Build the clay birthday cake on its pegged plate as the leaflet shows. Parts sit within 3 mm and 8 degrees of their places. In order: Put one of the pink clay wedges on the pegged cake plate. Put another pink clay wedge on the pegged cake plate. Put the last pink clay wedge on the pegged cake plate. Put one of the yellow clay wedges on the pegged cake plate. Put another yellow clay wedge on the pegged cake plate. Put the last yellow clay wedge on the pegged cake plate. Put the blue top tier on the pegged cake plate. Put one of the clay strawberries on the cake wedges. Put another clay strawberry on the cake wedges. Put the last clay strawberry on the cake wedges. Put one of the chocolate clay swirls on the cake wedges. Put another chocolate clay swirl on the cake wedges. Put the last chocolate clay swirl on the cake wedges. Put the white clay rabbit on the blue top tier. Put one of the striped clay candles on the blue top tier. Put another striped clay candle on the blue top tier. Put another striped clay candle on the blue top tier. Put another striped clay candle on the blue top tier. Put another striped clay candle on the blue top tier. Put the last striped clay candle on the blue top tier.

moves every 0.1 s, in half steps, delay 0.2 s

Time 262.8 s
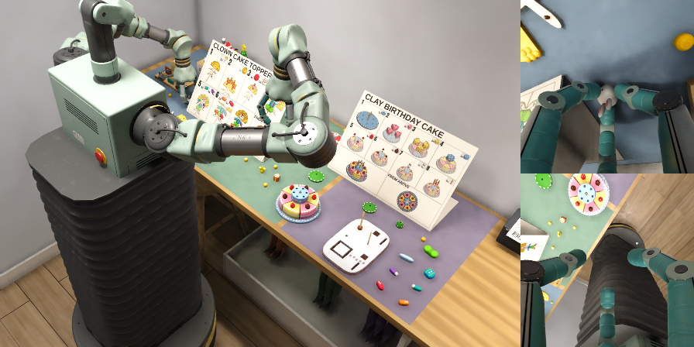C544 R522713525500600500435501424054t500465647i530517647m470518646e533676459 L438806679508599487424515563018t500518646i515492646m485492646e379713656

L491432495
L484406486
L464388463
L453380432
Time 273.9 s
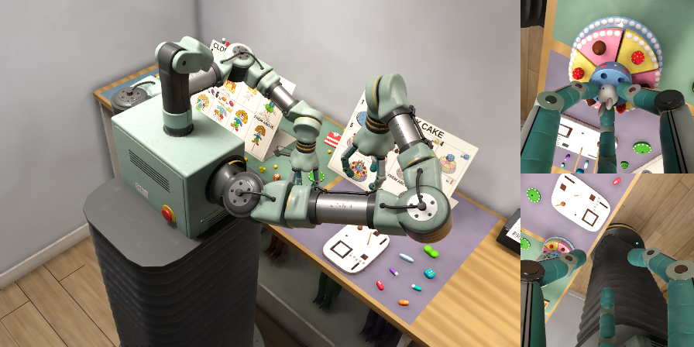C544 R573713476500600501434501424054t500465647i530517647m470518646e583676410 L544789539500599485481515597024t500521647i517489647m483490646e489703582

Lt500502499m498499500
hold
Li501500500m499499500
hold
hold
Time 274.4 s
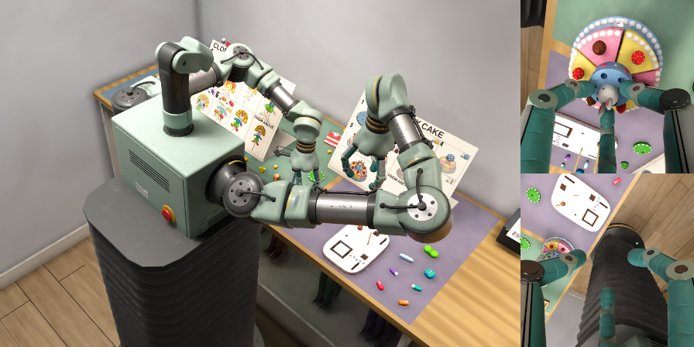C544 R573713476500600500434501424054t500465647i530517647m470518646e583676410 L544789539500599485481515597032t500524646i521488646m480488646e489703582

L496480501
L496460501
L492430504
L482414511501498498500
L446420535502494501500
L408444562504490501500
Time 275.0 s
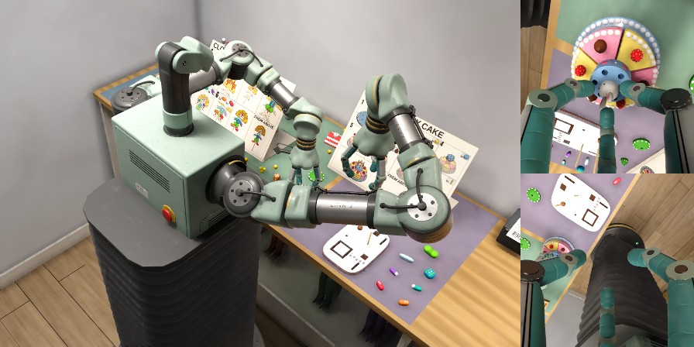C544 R573713476500600500434500424054t500465647i530517647m470518646e583676410 L544784539500599485481515597032t500524646i521488647m480488646e487698584

L373474586506486502500
L353498601508482503500
L344516604509480503500
L341526606509480503500e356492573
